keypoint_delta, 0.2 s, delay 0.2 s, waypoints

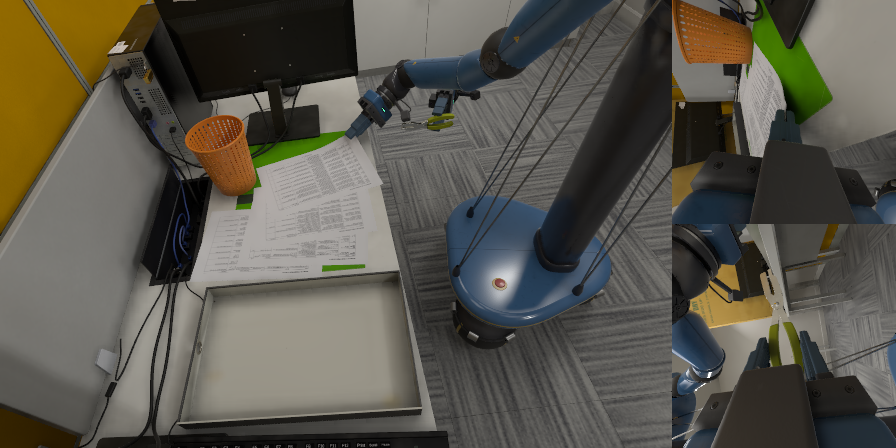R 226 702 965, -40 0 -92, 0 100 0, 44. L -31 657 872, -74 47 -48, 40 88 25, 2. Base. Camera 1436, -9 76 64, 99 11 0

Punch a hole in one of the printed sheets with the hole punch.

R500500500501511499500489499 L501500499504512505492488499 B500500500
